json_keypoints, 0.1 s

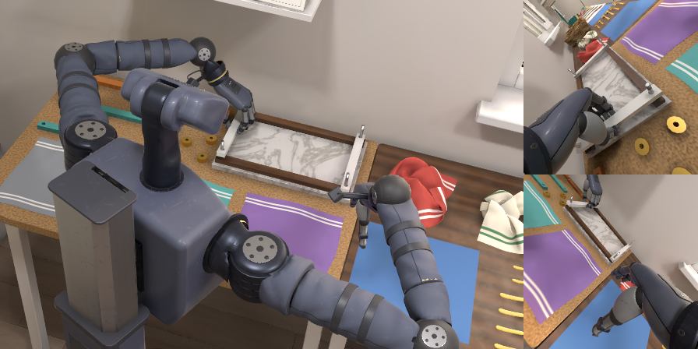R 405 -245 932, 0 0 -100, 74 67 0, 96, tips 15 -12 123, 21 106 124, 4 106 125, -13 107 122, -28 104 102. L 544 230 838, 1 0 -100, -34 94 0, 16, tips 15 -31 124, 20 -62 125, 4 -62 125, -13 -61 121, -28 -59 110. Base. Camera -675 -733 2144, 59 42 -69, 63 -77 8
{"right": {"points": [405.4, -244.7, 1051.8, 362.1, -283.5, 931.9, 448.5, -206.1, 931.8], "thumb": [15.0, -12.0, 123.1], "index": [21.1, 105.6, 124.2], "middle": [4.0, 106.3, 125.3], "ring": [-12.5, 106.7, 121.6], "little": [-28.1, 104.4, 102.2]}, "left": {"points": [543.6, 229.3, 957.5, 538.2, 246.6, 837.6, 550.3, 212.6, 837.5], "thumb": [14.7, -31.2, 124.1], "index": [20.3, -62.5, 124.9], "middle": [3.9, -62.1, 125.0], "ring": [-12.6, -61.4, 121.4], "little": [-27.9, -59.3, 109.5]}, "base": [0.0, 0.0, 0.000]}

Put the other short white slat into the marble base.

{"right": {"points": [405.3, -244.7, 1051.8, 361.9, -283.4, 931.9, 448.3, -206.0, 931.8]}, "left": {"points": [543.6, 229.3, 953.4, 540.8, 239.7, 833.4, 548.0, 219.5, 833.4], "thumb": [15.6, -59.5, 112.9], "index": [20.0, -45.5, 118.4], "middle": [4.3, -53.8, 121.7], "ring": [-12.2, -57.7, 120.3], "little": [-27.9, -59.2, 109.6]}}
